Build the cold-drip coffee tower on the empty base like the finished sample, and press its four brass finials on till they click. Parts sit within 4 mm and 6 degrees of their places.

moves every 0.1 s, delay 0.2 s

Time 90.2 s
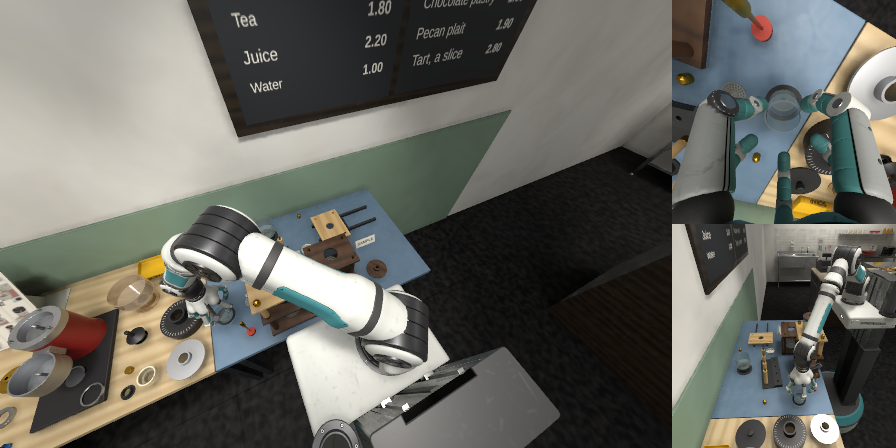C552 R392714317501600500401501511072t500456647i542486647m526535646r474535646l459487646e458576299 E475552

R501500500
R502506500
R503512500
R503517499
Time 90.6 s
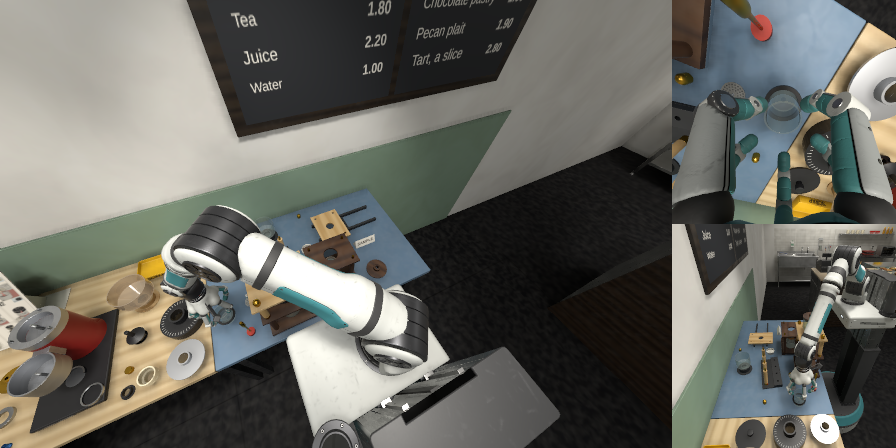C552 R391715317500600500401500511072t500456647i542486647m526535646r474535646l459487646e458576299 E475552

R501518499
R501517500
R501512500
R502507500
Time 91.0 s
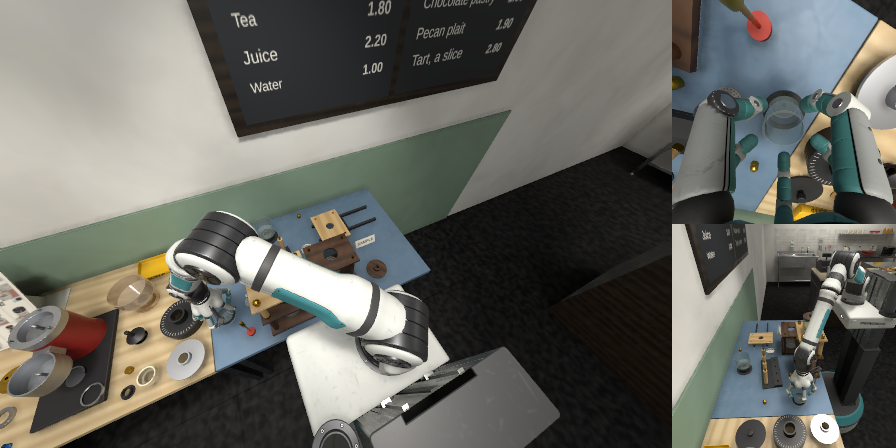C552 R392722317500600500401500511072t500456647i542486647m526535646r474535646l459487646e456581300 E475552

hold
hold
hold
Rt500504500i496501500m498498501r502498501l503501501
